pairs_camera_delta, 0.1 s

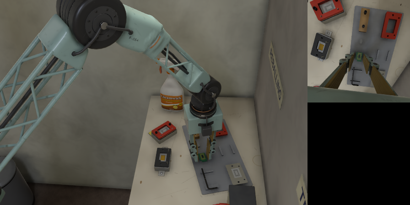R 188 198 1282, 9 73 67, 99 -16 5, 39. Camera 1059, -9 -73 -67

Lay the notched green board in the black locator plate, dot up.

grip=-15
